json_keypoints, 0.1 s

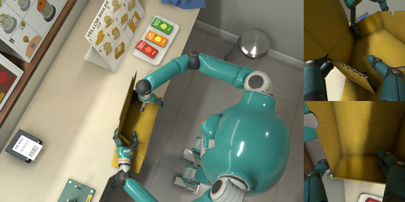R 449 -81 870, -17 -10 -98, 98 10 -18, 107, tips 0 -62 145, 12 62 147, -12 62 147. L 496 98 853, 32 -93 -20, -86 -19 -48, 71, tips 0 42 145, 12 -49 146, -12 -42 146. Base. Camera 362 452 2390, 5 -34 -94, -92 -37 9
{"right": {"points": [469.5, -69.0, 987.9, 387.2, -87.9, 881.6, 511.1, -74.6, 858.8], "thumb": [0.0, -61.6, 145.5], "index": [11.5, 62.1, 146.8], "middle": [-11.5, 62.2, 146.6]}, "left": {"points": [458.0, 209.4, 877.5, 457.6, 89.7, 831.5, 535.2, 107.0, 874.9], "thumb": [0.0, 42.1, 145.3], "index": [11.5, -49.4, 146.2], "middle": [-11.5, -41.5, 146.5]}, "base": [0.0, 0.0, 0.000]}

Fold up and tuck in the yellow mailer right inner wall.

{"right": {"points": [471.9, -71.9, 984.8, 390.6, -90.9, 878.7, 511.2, -76.8, 855.7], "thumb": [0.0, -59.8, 146.5], "index": [11.5, 62.3, 146.8], "middle": [-11.5, 60.0, 147.0]}, "left": {"points": [458.5, 209.1, 865.2, 461.3, 91.1, 815.3, 536.2, 107.2, 862.5], "thumb": [0.0, 44.8, 145.3], "index": [11.5, -41.4, 146.4], "middle": [-11.5, -40.9, 146.4]}, "base": [0.0, 0.2, 0.000]}
